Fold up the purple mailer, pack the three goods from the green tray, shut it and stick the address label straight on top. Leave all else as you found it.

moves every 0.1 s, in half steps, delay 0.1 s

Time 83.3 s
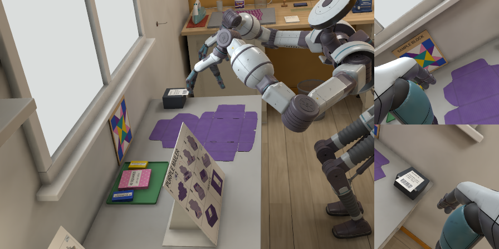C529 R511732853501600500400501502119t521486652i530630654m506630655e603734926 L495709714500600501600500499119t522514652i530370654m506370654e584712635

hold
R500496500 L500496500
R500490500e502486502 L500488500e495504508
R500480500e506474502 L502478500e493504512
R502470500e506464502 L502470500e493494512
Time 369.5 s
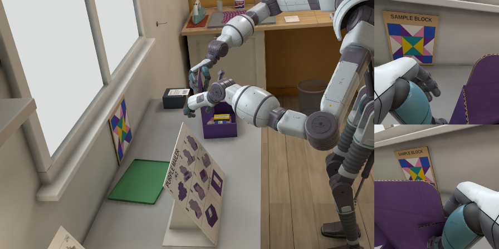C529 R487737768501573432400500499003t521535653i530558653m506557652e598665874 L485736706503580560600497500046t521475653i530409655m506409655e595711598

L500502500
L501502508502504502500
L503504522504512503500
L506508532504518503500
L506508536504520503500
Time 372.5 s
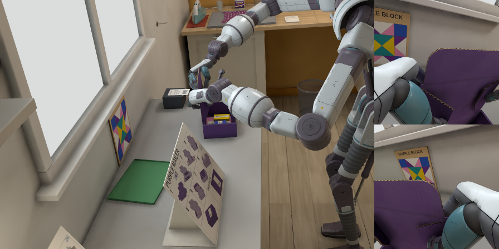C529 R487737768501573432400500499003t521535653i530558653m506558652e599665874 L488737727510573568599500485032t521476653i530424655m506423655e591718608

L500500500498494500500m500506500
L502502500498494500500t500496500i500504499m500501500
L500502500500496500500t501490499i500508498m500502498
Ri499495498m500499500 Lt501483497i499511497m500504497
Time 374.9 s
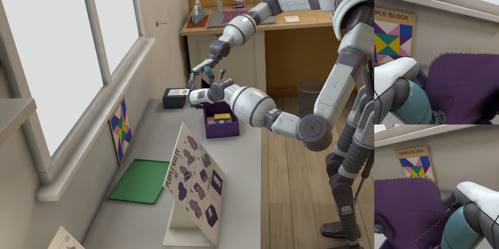C529 R490737768501573432400500499050t521516652i530587654m506586654e601665875 L487737727506573568600500492004t522462652i530437654m507438653e592719609

R509500509502500500500t501503500
R510500517504500500500t501504500
R509500523504498502500
R508500531506498501500t500504501 Lt499487496i499510496m500504498
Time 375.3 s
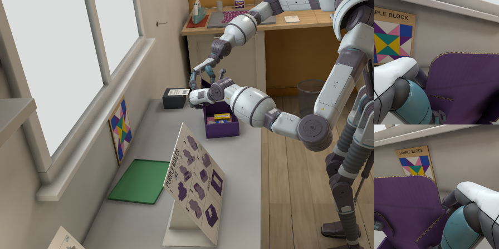C529 R492737770501574433400500499048t522518653i530587654m506586654e602665877 L487737727506573568600500492004t522462652i530437654m507438653e592719609

R507498541510500499500
R508498549512502499500e518478516
R506498554514504500500t499502500e522476517 Lt498490497i499509497m500503498
R506482546519496508500 Lt498492498i500507498m500503499
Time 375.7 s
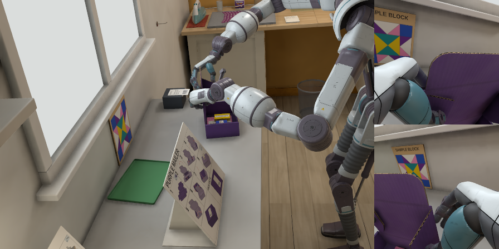C529 R493737779501578438400500498045t522521653i530587654m506586654e606662880 L487737727506573568600500492004t522462652i530437654m506438653e592719609

R501452528525478521500t500503500
R498432514528466531500t500503500 Lt498491498
R497426504528460533500t500503500 Lt499488497i499508497m500503498
R498426500528460533500t500503500 Lt499486497m500504498
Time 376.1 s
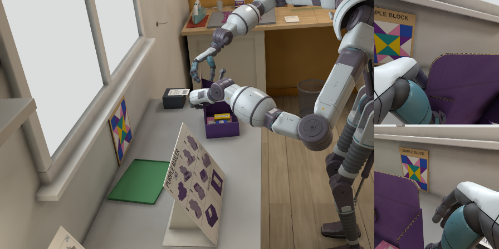C529 R494731786497586449401490489043t521523653i530587654m506586654e610655883 L487737727506573568600500492004t522463653i530438654m506438653e592719609

R498424500528460535500t500503500e505464507 Lt499486496i499509496
R499420488530466533500t500503500e498460502 Lt499484496i499511496m500506498
R498414468532476528500t500503500e487454493
R496424450528494519500t500503500e476468485
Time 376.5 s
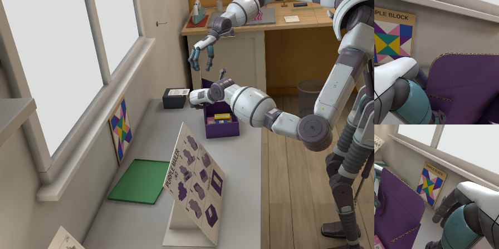C529 R493713787484594469416471454039t522527653i530587654m506586654e611647884 L488737727506573568600500492003t522462653i530438654m506439653e592719609

R495454440519516504500e463504476
R495476438511530495500e452536470 Lt499486496i500509496m501505497
R492482432509540491500e436538455 Lt499485496i499510496
R489482423507550489500e418518435 Lt499484495i499510496m501506497
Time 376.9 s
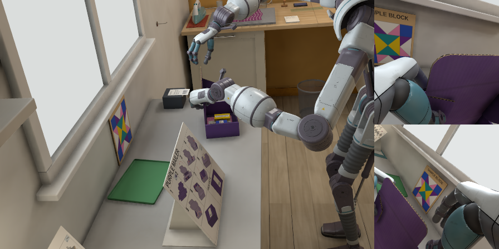C529 R492701776478596485415473455036t522530653i530587654m506586654e604647880 L488737727506573568600500492003t521463653i530439655m505439653e592719609

R487484413507556487500e401500415
R489496413507558487500e398494402
R494518432505546489500 Lt498486496i500508497m501505497
R496538464503524496500 Lt498485496i500510497
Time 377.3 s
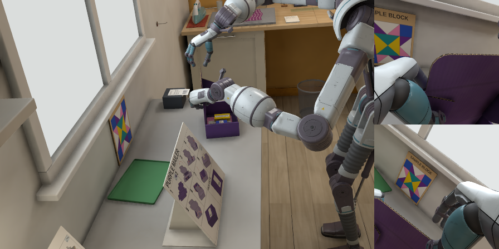C529 R490699760484599496402483490036t522530653i530587654m506586654e585649864 L488737727506573568600500492003t521463653i529438654m506439653e592719609

R499556490504510498500 Lt498484495m501506496
R500560500
R500544500e500518498
R500524500
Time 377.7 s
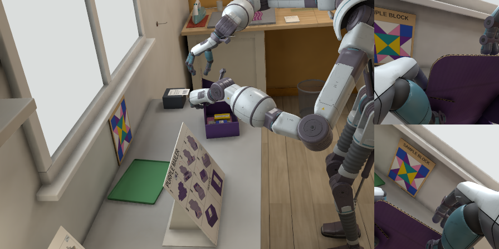C529 R490708755486599500401486501036t522530653i530587654m506586654e579654856 L488737727506573568600500492003t521463653i530440654m506440653e592719609

hold
hold
hold
Rt500504500i500498500m500497500
Rt500505500i500496500m500495500
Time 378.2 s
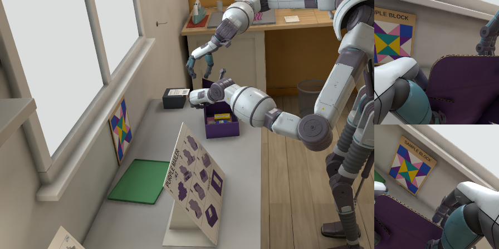C529 R490711755486599500401486501036t522530653i530587654m506586654e579654856 L488737727506573568600500492003t521464653i530440654m506440653e592719609

Rt500505500
Rt500504500i500496500m500495500
Rt499504500i500496500m500495500
Rt499504500i500496500
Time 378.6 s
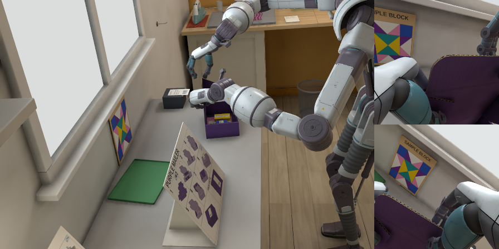C529 R490711755486599500401486501026t522535653i530583654m506581654e579654856 L488737727506573568600500492003t521464653i530440654m506440653e592719609

Rt500504500i500496500m500495500
Rt500505500i500496500m500495500
Rt500505500i500496500m500495500 Lt499483496i499507497
Rt500500499i500496500m500495500
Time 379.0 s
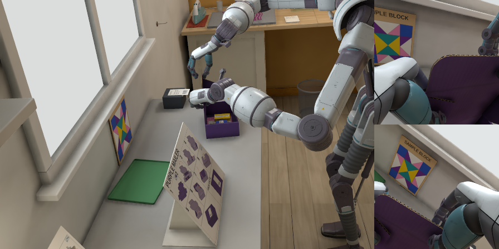C529 R490711755486599500401486501016t521540653i529578654m506575654e579654856 L488737727506573568600500492003t521464653i530440654m506440653e592719609

Rt500499499i500496500m500495500
Rt500498500i500496500m500495500
Ri500496500m500495500
Ri500496500m500495500
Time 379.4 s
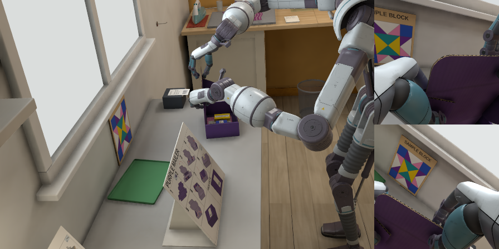C529 R490711755486599500401486501011t521540653i529573654m506569654e579654856 L487737727506573568600500492003t521464653i530440654m506440652e592719609

Ri500496500
Ri500495500
Ri500495500
Rt500505499i500499499
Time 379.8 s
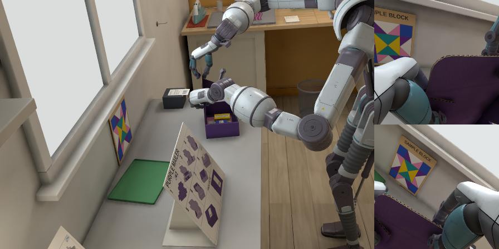C529 R490711755486599500401486501007t521539654i529568655m506564655e579654856 L487737727506573568600500492003t521464654i530440654m506440652e592719609

Rt501509498i500498499m500498499
Rt501512497i500497498m500496498
hold
Ri500497499
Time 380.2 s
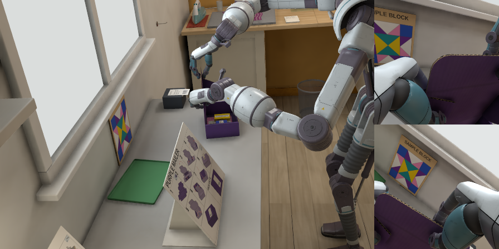C529 R490711755486599501401486501001t522543653i529565653m506563654e579654856 L487737727506573568600500492003t521464653i530440654m506440652e592719609

hold
hold
Rm500496499
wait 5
R504502500499500510500
R516506500500500530500
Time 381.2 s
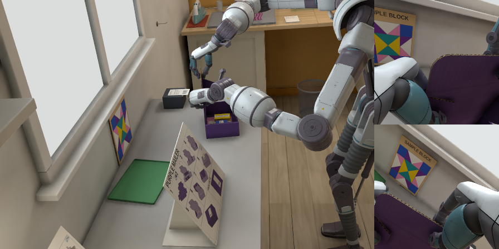C529 R490711755485599501401485501000t521543653i529563653m506563655e579654856 L487737727506573568600500492003t521464653i530440654m506440652e592719609

R526508501499500544500
R530512500500500548500e531552524
R526516501500500548500e528556519 Lt499482495i500505498m500506497
R524518499500500550500t500508498i500497499m501495497e528564515
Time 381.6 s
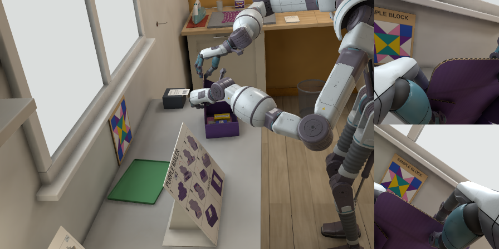C529 R493711755455590501410455500000t521544653i530564654m506563655e584662861 L488737727506573568600500492003t521464654i530441654m506440652e592719609

R524522499500500550500e529570509
R526528499500500548500e529572503
R524534499500500548500t500506499i500494498m500493497e526574497
R520540502500500550500e523576491
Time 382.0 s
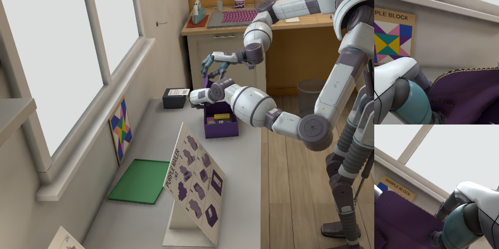C529 R497713755430571501429430500000t521546652i530566654m506565655e590675863 L488737727506573568600500492003t521465654i530441653m506441652e592719609

R516546502500500550500t501506498i500494498m500494498e520574483
R512550501500502548500e515572476
R508544499499500538500e509556477
R502534500
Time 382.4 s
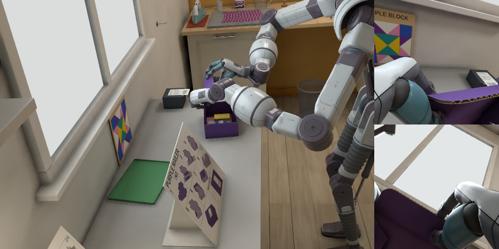C529 R501718755408539501461408500000t522550651i530568655m505567657e594689861 L488737727506573568600500492003t521465654i530441653m506441652e592719609

R496518500501500506500
hold
R496512500
hold
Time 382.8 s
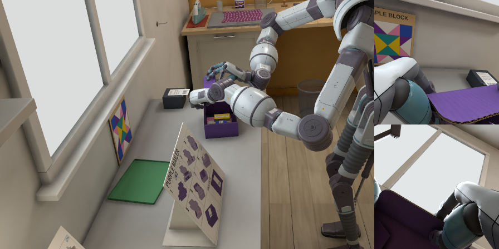C529 R502719755406533500467406500000t522549651i530568655m505567657e595692859 L488737727506573568600500492003t521464654i530441654m506441652e592719609

R496514498t500502500i500497499m500496498
R498516498t499500500i500499500m500499500
R500520496t500499500i500501500m500501500
R502522496
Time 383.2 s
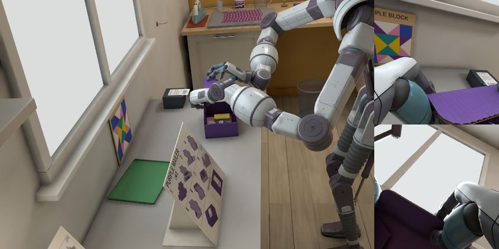C529 R502720755405533501467405500000t521549651i531570656m505569657e595693859 L488737727506573568600500492003t521465654i530441654m506441652e592719609

R503524496t500498500i500499499m500499499
R503528496t500498500i500498499m501498499
R503534496t500494500i500501498m501500497
R502536496t500492501i499503498m501502496e499510492
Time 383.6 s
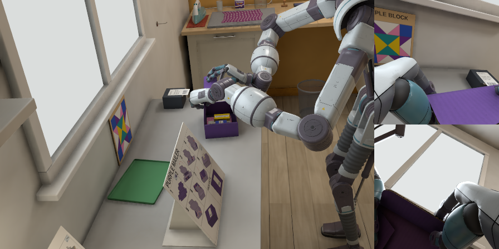C529 R503723754405532501468405500007t521547651i531574656m505575659e596695858 L488737727506573568600500492003t520465654i530441654m506441652e592719609

R500536496500500496500m501503495
R498534496t500496501i499499498m501500495
R498532498t500499501i499495498m501495496
Ri500492498m501491496 Lt500481495i499504499
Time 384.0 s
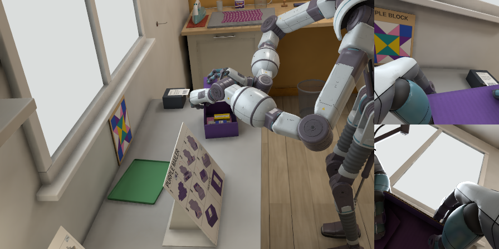C529 R504727754405532501468405501025t521540652i530584655m506585655e596697857 L488737727506573568600500491003t520465654i530441654m506441652e592719609

R496508498i500489498m500488496
R496488498i500487498m500486496
R496470498i500486497m500486496e495480509 L496502500498498500500
R496460498i500489498m500489497e493474509
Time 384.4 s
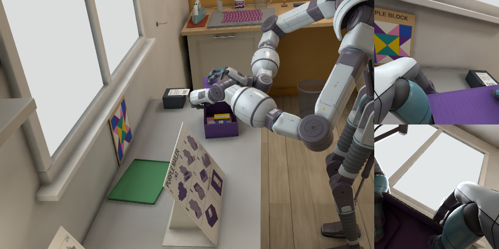C529 R503725754406533501467406500018t521540653i529578654m506578653e596697858 L488737727506573568600501491004t520464654i529440654m506440652e592719608

R502450498e495472513
R514444498m500496499e500474514 Lt501481494
R526440501i500499500m500499501e504476518
R536440502i500504501m500504502e508478519
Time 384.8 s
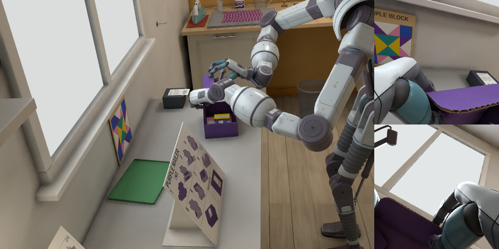C529 R505714754406534501466406500009t521540653i529569653m506570651e595691860 L487737727505573568600501492003t521463653i529439654m506439653e592719609

R534456500i500506502m500506503e508486515 Li500508497
R518478500m500506502
R502498500i500503501
hold
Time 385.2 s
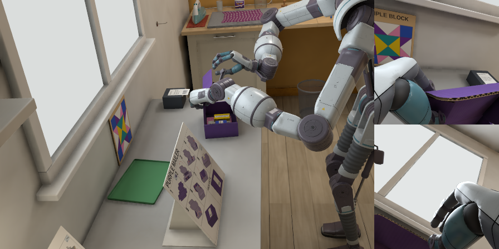C529 R510706754406534501466406500015t521540653i530575655m506575654e596688863 L488737727505573568600501492003t521463653i530439655m506439653e592719609

hold
hold
hold
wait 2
R488478497501496478500t500496500i500504500m500504500 L502502500t500491498i500504499m500504498
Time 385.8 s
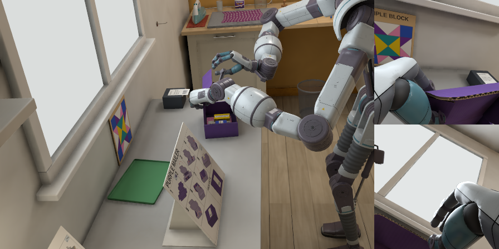C529 R510706754406534501466406500016t521540653i530576655m506576654e596688863 L487737727505573568600501492003t521463653i530439655m506439653e592719609

R475454495503494455500t500493500i500508500m500507500e484430520 L504502500t500499500i500499500m500501500
R471438491501492445500t500490500i500511500m500510500e476406519 L506502499t500501500m500499500
R471448489501492443500t500489500i500511500m500511500e475404513 L506504497500498502500
R461456491503492443500t500488500i500511500m500511500e472404505 L506502497t500500499i500495501m500498500
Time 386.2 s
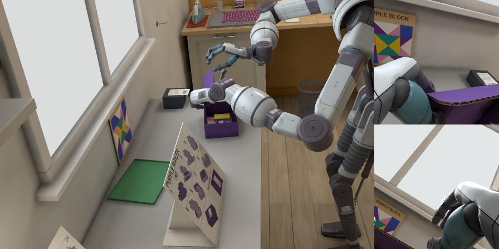C529 R505698753420561498439420498032t521532653i530585655m506584654e593676866 L488737727505573568600501492006t521466654i530440654m506439653e593719608

R447468494503490445500t500488500i500511500m500511500e469404498 L506502499i500492502m500498500
R433490496503490445500t500491500i500509500m500509500e468414488 L504502498t500503499i500491501m500495500
R421504497504490447500i500505500m500505500e465428476 L504502498500498502500t500506500i500483500m500487501
R425516497503492455500e466446470 Lt500509500i500479496m500487500
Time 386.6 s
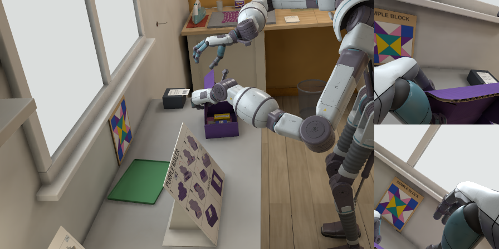C529 R495695751450587496414450491058t521519653i530597655m506597654e587657865 L489737727503573568600502493014t521468653i530434656m505434653e594720608

R437530497504494465500 L504502500t501511500i500473496m500481500
R462540501502496482500 L504498500t501509500i500487500m500487501
R484546502 L506500497500498502500t501506500i500498502m500492501
R498536504 L509502493498498502500m500499501
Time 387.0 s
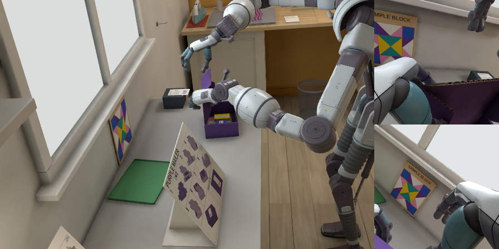C529 R484700751469595496406469487059t521518653i530598655m506598654e581650859 L490737726502573568600503494046t521479653i530409652m505416654e595720607

L511498489i500504501
R500500500500500500500 L510496481496502500500t500499500
L509502473496502500500t500497500
L506502463492500501500t500496500i500501500
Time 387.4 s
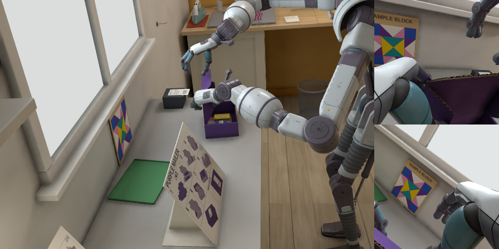C529 R484705751470595496406469487059t521518653i530598655m506598654e581653859 L492737723501575566600504494046t521481653i530414655m505415655e597720605

L505502455490498499500t500496500
L506500451488498499500t500496500
L504500447486500502500
L495498456481518510500t500497500
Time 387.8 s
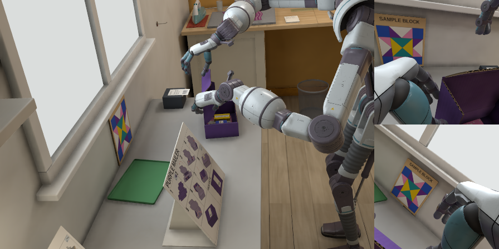C529 R484705751470595496406469487059t521518653i530598655m506598654e581653859 L493737713500580561600504495041t522477653i530415655m505415655e599715599

L486498471478538519500t500497500
L484500482478550521500t500496500
L483502490478552521500
L483500492480552521500t500497500
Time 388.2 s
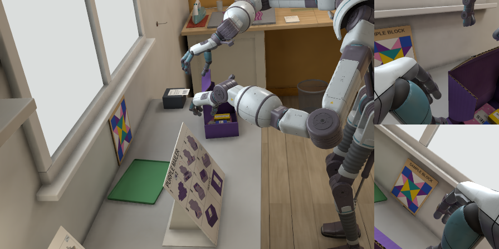C529 R484705751470595496406469487059t521518653i530598655m506598654e581653859 L491737707504588547593514467038t522473653i530415655m505415655e596706593

L485498494480554521500t500497500
L485498494480554521500
L483498496480552521500
L483500494480552521500
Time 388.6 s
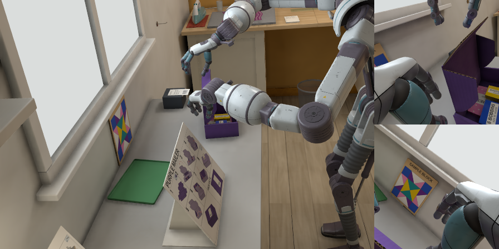C529 R484705751470595496406469487059t521518653i530598655m506598654e581653859 L488737705504595531570519432035t522470653i530415655m505415655e589700594

L485500494480552521500
L487500493480552521500
L487500493482548520500
L491500495487530512500
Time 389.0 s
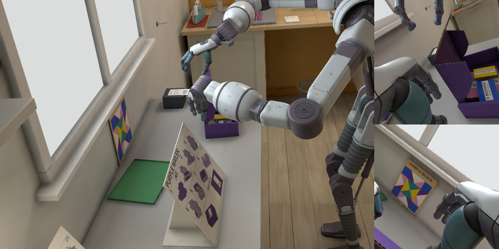C529 R484705751470595496406469487059t521518653i530598655m506598654e581653859 L484738703498599517536516408034t522470653i530415655m505415655e581698600

L498500498494512503500
hold
L500500500
hold
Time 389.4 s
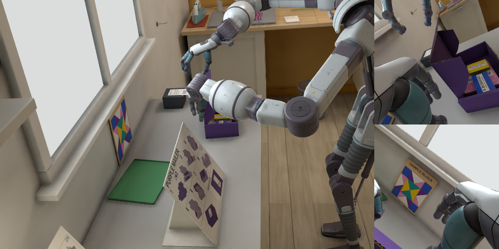C529 R484705751470595496406469487059t521518653i530598655m506598654e581653859 L484738702496599513527514405034t522470653i530415655m505415655e578697602

hold
R514514500 L494504503500502500500t499498500i500503500m500504500
R530530498e509512509 L489508505502506498500t499496500i500505500m500505500
R544536499e512516513 L485510508502508496500m500505500
R550532498e514518514 L485510508502508496500t500496500i500505500m500505500
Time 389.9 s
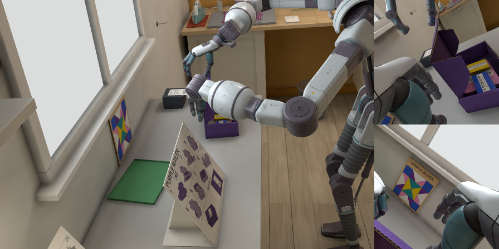C529 R486707751470595496406469487059t521518653i530598655m506598654e582655860 L483738703497599514526514404032t521469653i530416655m505417655e577698604

R556530497e518520514 L485510506502508496500t500496500i500505500m500505500
R560530497e518522514 L485508506502508496500i500505500m500505500
R562532497t501498501e518522514 L485508508502508498500t500496500i500505500m500505500
R562538497t501497501e516526514 L489514507500508496500t500496500i500505500m500505500
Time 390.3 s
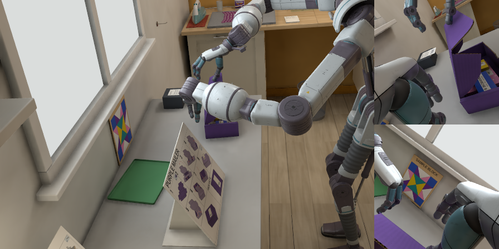C529 R497713751469595496406469487058t521519653i530598655m506598654e585658863 L480740704501599515520515403021t521464653i530423655m505423655e573699609

R556540497e516526512 L485510508500508496500t500496500i500505500m500505500
R552544498500500500500t501497500e515528508 L483508506502508496500t500496500i500505500m500506500
R546544498t501497500e515528506 L485510506502508496500t500496500i500506500m500506500
R542544499e513528505 L487510506502508496500t500496500i500506500m500506500
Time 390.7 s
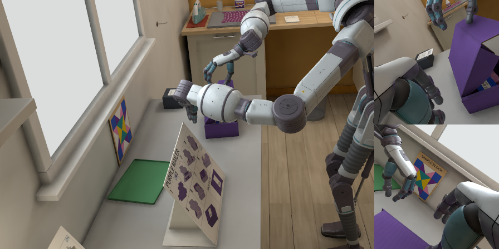C529 R511722750469595496406469487059t521519653i530598655m506598654e589664865 L477743706505599516514515402009t521459653i530429655m505430655e569700615

R534542498e510526503 L485510508502506498500t500496501i500505500
R526538499 L486512514500506498500t500496500
R514524500 L493520541500504498500t500495500
L503532572t500494500
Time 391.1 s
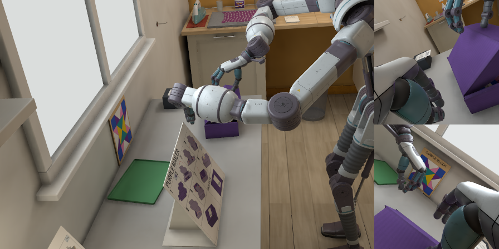C529 R518730750469595496406469487060t522517653i530598655m506598654e591670866 L474745707508598517510516402000t522455654i530435655m505436655e566700621

L509540588t500495499i500503499m500501499e486518548
R498500500 L507536590t501490496i500507497m501503498e486516548
L507534590500500502500t500495498i500504498m500501499e486518552
Rt499500500 L511542587t500497499i500502499e490522554
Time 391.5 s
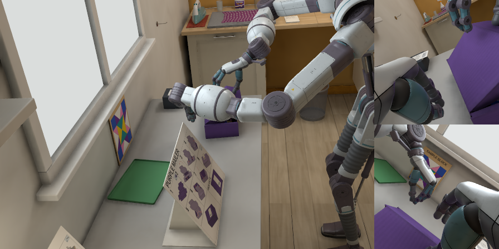C529 R519731750469595496406469487061t522517653i530598655m506598654e592670866 L474752725509598517509516402000t521450653i530436655m506437654e562703631

L513540573e495520543
L517538558
L525538541
Rt499501500 L526534529
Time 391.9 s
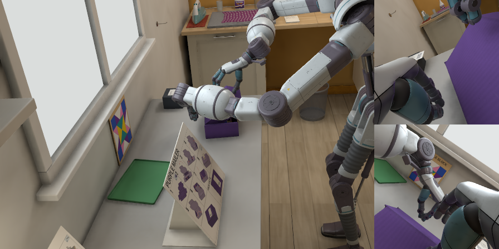C529 R519732750470595496406469487061t522517653i530598655m506598654e592670866 L477761741509598517509516402000t521450653i530435655m506437654e561707641

L516522516
Rt499501500
hold
hold
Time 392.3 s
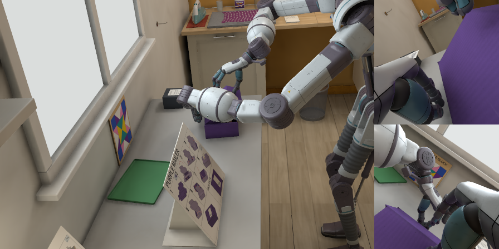C529 R519731750470595496406469487061t522517653i530598655m506598654e592670866 L481766745509598517509516402000t521450653i530435655m506437654e563711642

L508500499
L514498498
Rt499501499 L518498498
R500502500 L516498500
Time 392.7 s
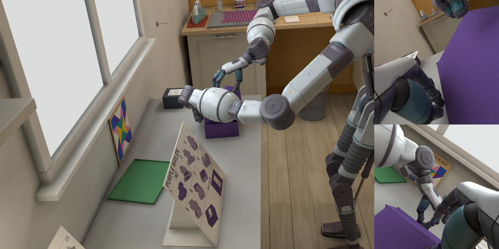C529 R519732750470595496406469487060t522517653i530598655m506598654e592670866 L483765744509598517509516402000t521450653i530435655m506437654e563711641

R500512502 L510500501
R498524502t499501500
R498530502
R496530502
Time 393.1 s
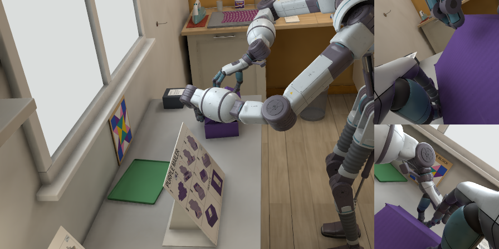C529 R520734750470595496406470487061t521517653i530598655m506598654e592672866 L484765744509598517509516402000t521450653i530435655m506437654e564711639

R492526503500498502500
R488526501t498504500e500508498
R486524502
R482522502t498506500
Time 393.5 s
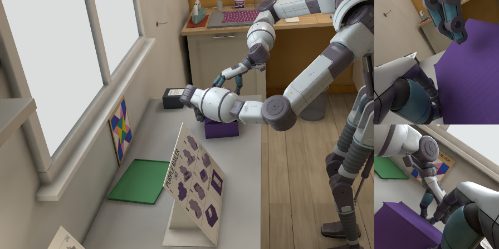C529 R519740750470595496406470486064t522514653i530598655m506598654e592674866 L484765744509598517509516402000t521450653i530435655m506437654e564711639

R480522502t498508500
R478520501t499510500 L504502502
R482514500t499513500 Lt500498499
Rt499515500
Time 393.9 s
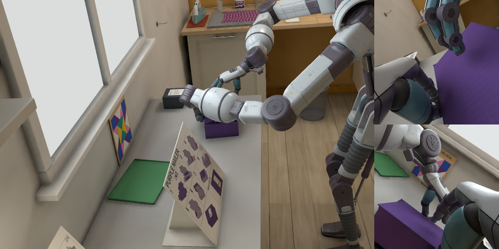C529 R516743750471595496406470486068t521510653i530598655m506598654e592676865 L484765744509598517509516402000t521450653i530435655m506437654e564711639

Rt500517500
Rt500518500
Rt500519499
Rt501520499
Rt501521499
R492508503t501521499
R496518502t501522498
